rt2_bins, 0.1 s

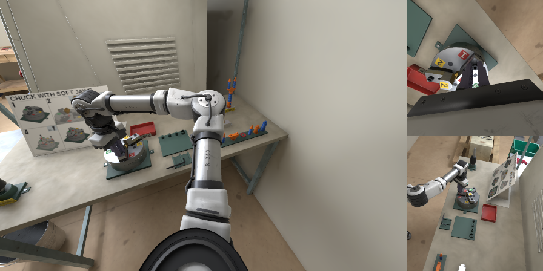R 675 269 120, 1 0 -100, -93 38 0, 12. Base. Camera 252 -14 547, 73 -12 -67, -16 -99 0

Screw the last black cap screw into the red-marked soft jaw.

0 128 128 128 129 128 82 255 128 128 128
